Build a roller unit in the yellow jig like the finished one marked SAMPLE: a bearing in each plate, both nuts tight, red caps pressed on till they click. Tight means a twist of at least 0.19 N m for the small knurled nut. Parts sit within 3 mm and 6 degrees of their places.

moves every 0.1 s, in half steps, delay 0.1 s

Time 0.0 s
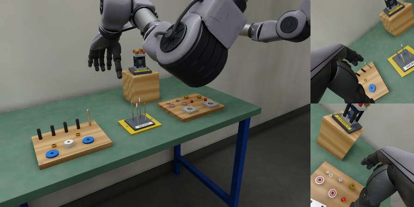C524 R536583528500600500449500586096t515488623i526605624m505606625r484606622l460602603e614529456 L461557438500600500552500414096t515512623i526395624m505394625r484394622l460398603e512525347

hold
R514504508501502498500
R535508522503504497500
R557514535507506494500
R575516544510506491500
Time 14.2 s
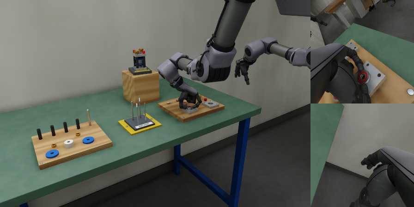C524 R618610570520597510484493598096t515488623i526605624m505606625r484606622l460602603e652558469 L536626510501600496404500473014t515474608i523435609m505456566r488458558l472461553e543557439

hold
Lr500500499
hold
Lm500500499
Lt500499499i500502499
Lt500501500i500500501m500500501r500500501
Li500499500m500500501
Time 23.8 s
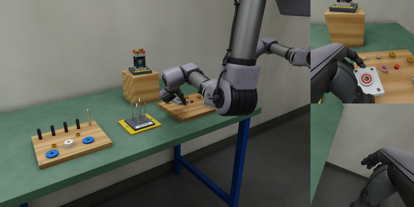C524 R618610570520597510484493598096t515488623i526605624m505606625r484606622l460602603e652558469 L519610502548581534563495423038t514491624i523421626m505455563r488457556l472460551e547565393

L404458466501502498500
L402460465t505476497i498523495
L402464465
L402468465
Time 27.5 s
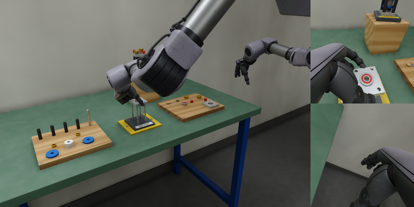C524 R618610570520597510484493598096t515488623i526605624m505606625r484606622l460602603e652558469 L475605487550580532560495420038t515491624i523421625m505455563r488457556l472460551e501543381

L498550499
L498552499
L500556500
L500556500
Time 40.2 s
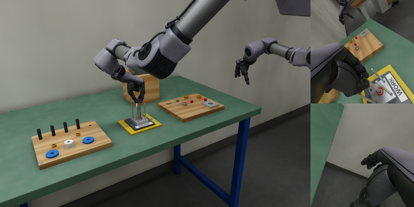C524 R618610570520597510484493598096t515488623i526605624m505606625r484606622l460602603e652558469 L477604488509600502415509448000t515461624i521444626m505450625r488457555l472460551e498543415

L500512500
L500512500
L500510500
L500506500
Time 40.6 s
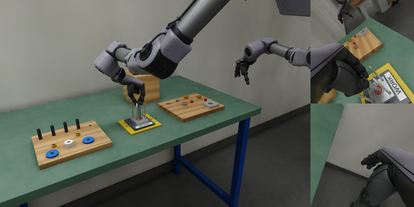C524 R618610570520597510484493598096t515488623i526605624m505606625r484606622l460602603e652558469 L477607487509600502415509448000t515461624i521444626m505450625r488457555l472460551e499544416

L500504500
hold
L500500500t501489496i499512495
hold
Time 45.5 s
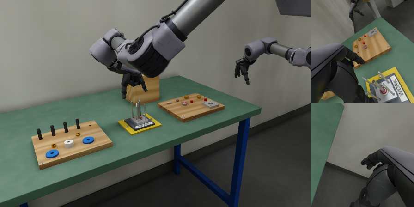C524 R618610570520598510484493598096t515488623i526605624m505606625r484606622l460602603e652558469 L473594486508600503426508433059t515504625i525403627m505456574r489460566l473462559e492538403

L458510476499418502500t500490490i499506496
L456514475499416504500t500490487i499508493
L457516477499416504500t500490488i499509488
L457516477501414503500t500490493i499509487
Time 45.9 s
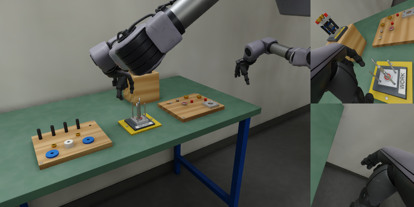C524 R618610570520598510484493598096t515488623i526605624m505606625r484606622l460602603e652558469 L463595480504600504476505403039t515489615i524414622m505456574r489460566l473462559e488531385

L458516480501416503500t500490497i499509491
L458518480497416501500i499509496
L458520480497414501500i499510500
L457520479497414501500i499505500
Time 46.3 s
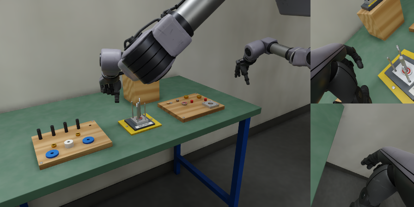C524 R618610570520598510484493598096t515488623i526605624m505606625r484606622l460602603e652558469 L454599476501600504537503407021t515477608i523426609m505456574r489460566l473462559e494535378

L457522477497414501500i499504500
L455522479496414500500
L457522479496416500500t500498500
L457522479496426500500t500501500i500501500
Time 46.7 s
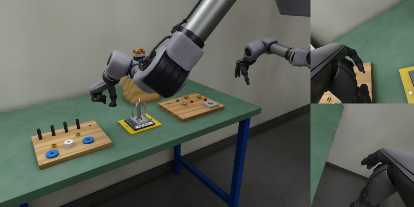C524 R618610570520597510484493598096t515488623i526605624m505606625r484606622l460602603e652558469 L445603471500600502585501447016t515475608i523433610m505456574r489460566l473462559e502545384

L455526477497440501500t501498499i500504498m500500499r500500499l500500499
L439536468497464501500t500499500i500501500m500501500r500501500l500501500
L425546461t500498500i500502500m500500499
L418550456i500498501m500500501r500500501l500500501
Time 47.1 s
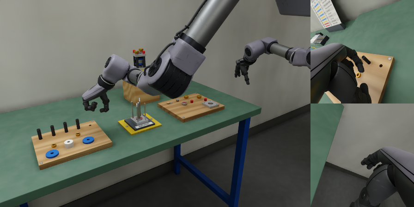C524 R618610570520597511484493598096t515488623i526605624m505606625r484606622l460602603e652558469 L434609466501600501599500488013t516474608i522436608m505457574r489460565l473462559e505549395

L423552460
L437550468
L457540477
L479526488
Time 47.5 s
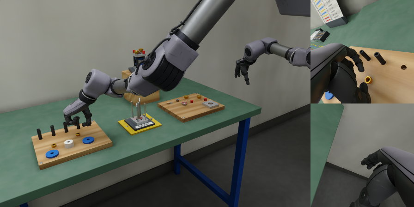C524 R618610570520597510484493598096t515488623i526605624m505606625r484606622l460602603e652558469 L418620457501600500599499489012t516473608i523434609m505457575r489460566l473462560e501547402

hold
L500502500
hold
hold
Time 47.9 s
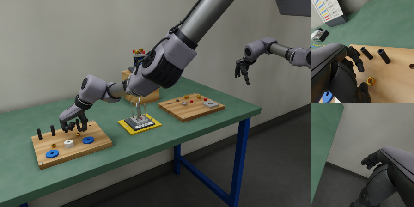C524 R618610570520597510484493598096t515488623i526605624m505606625r484606622l460602603e652558469 L415623456500600500599500489013t515473608i523434609m505457575r489460566l473462560e501547406

L501504503
L504508506
L504508506
L503508503
L502510501
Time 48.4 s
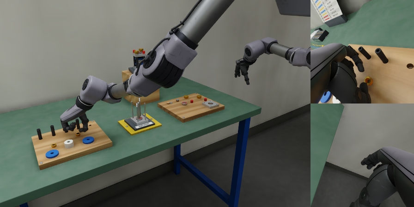C524 R618610570520597510484493598096t515488623i526605624m505606625r484606622l460602603e652558469 L416625457500600500599500489013t515473608i523434609m505457575r489460566l473462560e502547407

L502512501500498500500
L501510503
L499510502
L500512500
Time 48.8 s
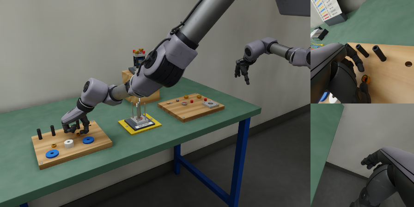C524 R618610570520597510484493598096t515488623i526605624m505606625r484606622l460602603e652558469 L416627457500600500599500489013t515473608i523434609m505457575r489460566l473462560e502548410

L501512498
L500510500
L500510500
hold
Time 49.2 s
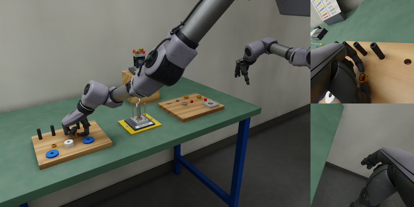C524 R618610570520597510484493598096t515488623i526605624m505606625r484606622l460602603e652558469 L416629457500600500599500489013t515473608i523434609m505457575r489460566l473462560e503548412

L500500500
Lt500500501i500499501
hold
Li500499501
Li500499501
Lt500501501
Lt500498500i500502500
Lt500495500i499505500
hold
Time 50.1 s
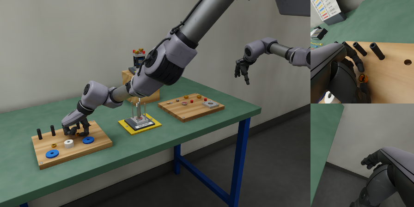C524 R618610570520597510484493598096t515488623i526605624m505606625r484606622l460602603e652558469 L416629457500600500599500489012t515473608i523435610m505457575r489460566l473462560e503547413

L503500499i500504500
Lt500503500i500501500
Lt501501499i500502499m500500499r500500499l500500499
Lt501497498i500504497m500500497r500500497l500500497
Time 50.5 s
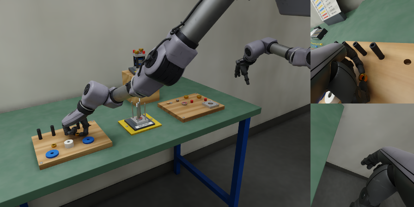C524 R618610570520597510484493598096t515488623i526605624m505606625r484606622l460602603e652558469 L416629457500600500599500489007t515470608i522439610m505457575r489460566l473462560e503548412

Lt501493498i500507497
Lm500500497r500500497l500500497
Lm500500497r500500497l500500498
Lt501494498m500500497r500500497l500500498
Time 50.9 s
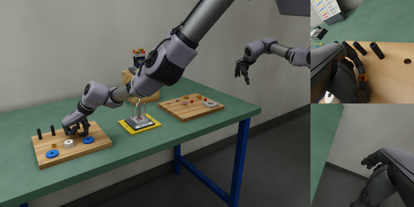C524 R618610570520597510484493598096t515488623i526605624m505606625r484606622l460602603e652558469 L416629457500600500599500489005t516469608i522441609m505457571r489460563l473462557e503548412

Li500506498m500500497r500500497l500500498
Lm500500497r500499497l500500498
L497498501t501492497i499509496m500500497l500499498
L497490501t501489496i499510494m500500497r500499498l500499498
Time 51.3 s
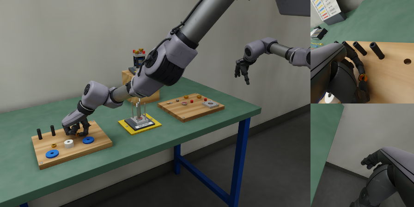C524 R618610570520597510484493598096t515488623i526605624m505606625r484606622l460602603e652558469 L416629457500600500599500489005t515469608i522441609m505456567r489459559l473462554e503548412

L497480501t502490496m500500497r500499498
L498474499i499510495m500499498l500499498
L500476500t503491497i499509495r500499499
L502486501m500499499r500499499l500499499
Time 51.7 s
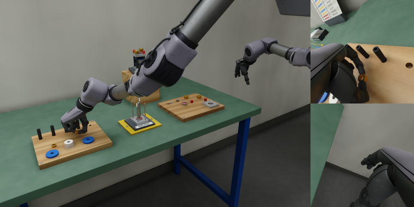C524 R618610570520598510484493598096t515488623i526605624m505606625r484606622l460602603e652558469 L416626457500600500599500490004t514468608i522442609m505456564r488458557l473461552e502547409

Lt502492497
L500500500i499508496l500499500
hold
Lt502493498r500502506
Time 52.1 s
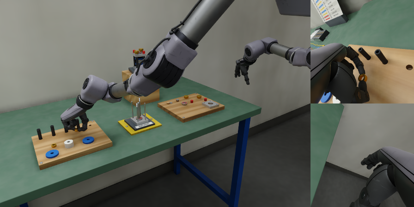C524 R618610570520597510484493598096t515488623i526605624m505606625r484606622l460602603e652558469 L416624457500600500599500489005t515468608i522442610m505455563r488457556l472460551e502547407

Lr500501508
Lr500501508
Lr500500509
Lr500499509
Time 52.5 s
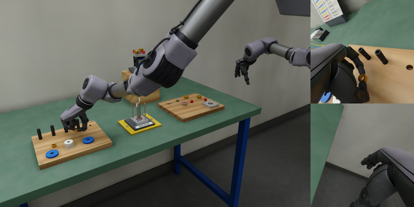C524 R618610570520597510484493598096t515488623i526605624m505606625r484606622l460602603e652558469 L416624457500600500599500489005t515469608i522442610m505455563r489459563l472460551e502547407

Lr500498509
Lr500497509
Lt502492497r500496509
Lr500495509
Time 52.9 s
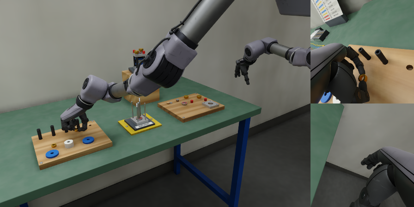C524 R618610570520597510484493598096t515488623i526605624m505606625r484606622l460602603e652558469 L416624457500600500599500489005t515469608i522442610m505455563r489457575l472460551e502547407

Lr500495509
Lr500494509
Lr500493509
Lr499492508
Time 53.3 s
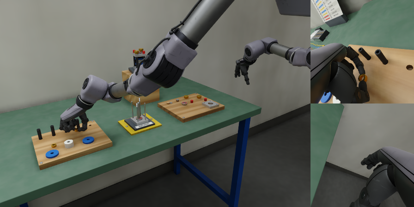C524 R618610570520597510484493598096t515488623i526605624m505606625r484606622l460602603e652558469 L416624457500600500599500489005t515468608i522442610m505455563r488451587l472460551e502547407

L506494502r499491508
L522480510500498500500
L542466520500494500500
L563460530500488500500
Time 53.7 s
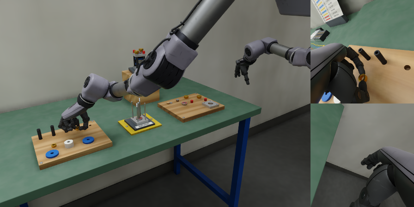C524 R618610570520598510484493598096t515488623i526605624m505606625r484606622l460602603e652558469 L418622458500600500600500490005t515468608i522442610m505455563r488440598l472460551e502548405

L581460539500484500500
L589462542501482498500
L593462544499482497500
L591466543499482497500
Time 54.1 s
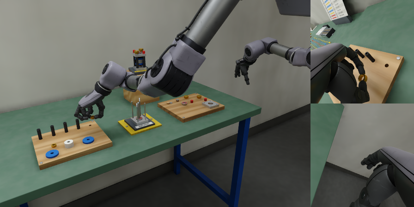C524 R618610570520597510484493598096t515488623i526605624m505606625r484606622l460602603e652558469 L434613466499600501600501501005t515468608i522442610m505455563r488439598l472460551e508552400

L590468545500482500500
L592470545500482500500
L594472546499482497500
L592474545499482497500
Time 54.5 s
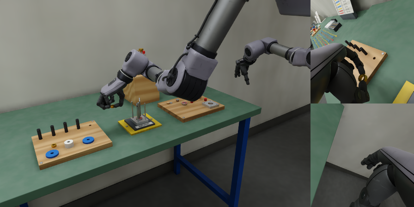C524 R618610570520597510484493598096t515488623i526605624m505606625r484606622l460602603e652558469 L453606475499600501599501514005t515468608i522442610m505455563r488439598l472460551e519558406

L590480545498484499500
L579492539498488499500
L561500530
L535504515501496498500
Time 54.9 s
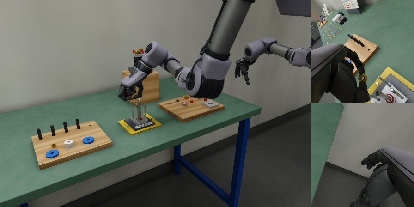C524 R618610570520597510484493598096t515488623i526605624m505606625r484606622l460602603e652558469 L472602484500600500597500526005t515468608i522442610m505455563r488439598l472460551e534562417

L512502507
L503500503
hold
hold
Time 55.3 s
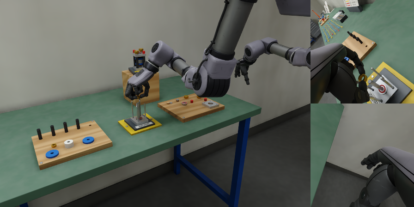C524 R618610570520597510484493598096t515488623i526605624m505606625r484606622l460602603e652558469 L477602486500600500596500527005t515468608i522442610m505455563r488439598l472460551e538562420

hold
Lr501507502
Lr500502504
Lr499490506
Lr499488507
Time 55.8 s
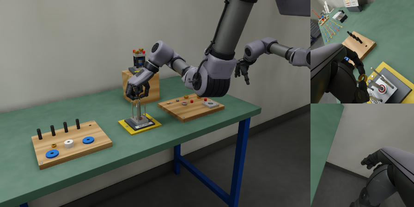C524 R618610570520597510484493598096t515488623i526605624m505606625r484606622l460602603e652558469 L477602486500600500596500527005t515468608i522442610m505455563r488443601l472460551e538562420

Lr499487506
Lr499486504
Lr499486503
Lr499485502
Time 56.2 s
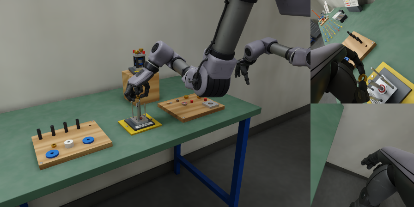C524 R618610570520597510484493598096t515488623i526605624m505606625r484606622l460602603e652558469 L477602486500600500596500527005t515468608i522442610m505455563r487426609l472460551e538562420

Lr499485501
Lr499486501
Lr499490501
hold
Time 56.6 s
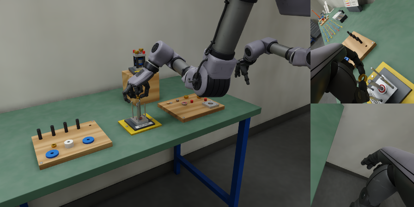C524 R618610570520597510484493598096t515488623i526605624m505606625r484606622l460602603e652558469 L477602486500600500596500527005t515468608i522442610m505455563r485406611l472460551e538562420

hold
L500504500499500502500
L497508501
L497510501
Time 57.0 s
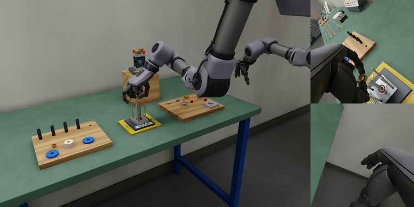C524 R618610570520597510484493598096t515488623i526605624m505606625r484606622l460602603e652558469 L477602486500600500596500527005t515468608i522442610m505455563r484401612l472460551e538562420

L499510502
L500510500
L500510500
L500512500
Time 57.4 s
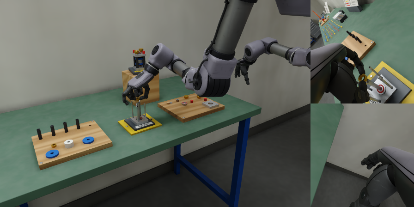C524 R618610570520597510484493598096t515488623i526605624m505606625r484606622l460602603e652558469 L477605486500600500596500527005t515468608i522442610m505455563r484401612l472460551e538562420

L500512500
L500510500
L500510500
L500510500
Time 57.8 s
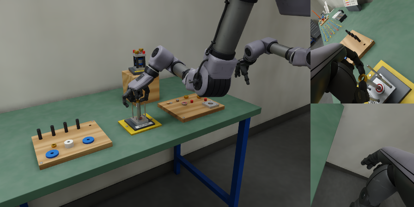C524 R618610570520597510484493598096t515488623i526605624m505606625r484606622l460602603e652558469 L476607486500600500596500527005t515468608i522442610m505455563r484401612l472460551e538563420

L500510500
L500510500
L500510500
hold
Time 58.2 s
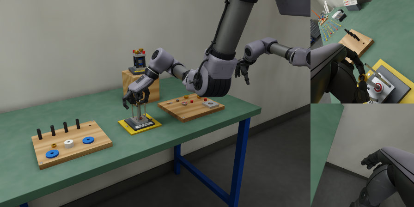C524 R618610570520597510484493598096t515488623i526605624m505606625r484606622l460602603e652558469 L476609486500600500596500527005t515468608i522442610m505455563r484401612l472460551e539563420

hold
hold
L499524502
L499548502498498499500
